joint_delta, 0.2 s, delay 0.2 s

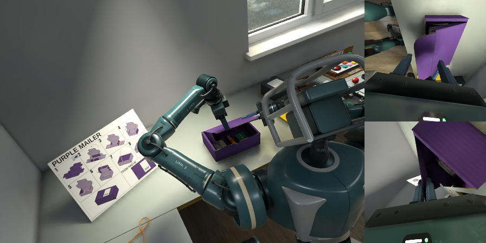R joints 67 44 -70 109 -88 28 -80, 503 4 930, 34 88 -32, -54 -10 -84, 7. L joints 110 43 -82 103 -66 93 -32, 424 126 1023, 4 -25 -97, 99 -11 7, 66. Torso joints 273. Base. Camera -367 358 1698, 79 -6 -61, -22 -96 -19

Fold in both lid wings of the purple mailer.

R486505499509486477484498 L482351482419462471546500 B500500500
